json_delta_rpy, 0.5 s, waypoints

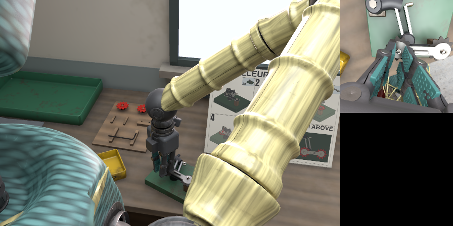R 559 -114 96, 0 0 -100, -66 -75 0, 15. Camera -182 -251 897, 77 12 -62, 15 -99 -1

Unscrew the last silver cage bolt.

{"arm": {"position": {"x": 13.3, "y": 4.0, "z": 0.1}, "rotation": {"roll": 0.0, "pitch": 0.1, "yaw": -60.4}}}
